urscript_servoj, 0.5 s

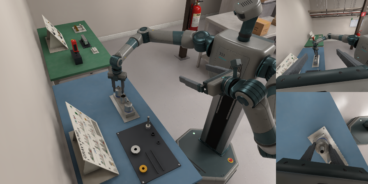R joints 64 75 -74 93 -97 81 165, 530 -576 84, 0 0 -100, -55 84 0, 55. L joints 74 24 -24 95 -60 88 -20, 547 36 577, -24 -92 -31, -97 22 9, 128. Torso joints 799. Base. Camera 1185 405 1076, -50 -57 -65, -75 66 -1
servoj([1.1084, 1.3101, -1.2899, 1.6301, -1.6996, 1.4079, 2.8730]) # right
rq_move(146) # right
servoj([1.2949, 0.4166, -0.4205, 1.6536, -1.0443, 1.5395, -0.3493]) # left
rq_move(0) # left
set_torso([0.799])
set_base([0.000, 0.000, 0.0000])

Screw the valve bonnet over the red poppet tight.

servoj([1.1081, 1.3101, -1.2890, 1.6277, -1.6976, 1.4090, 2.8770]) # right
rq_move(124) # right
set_base([0.000, 0.000, -0.0001])
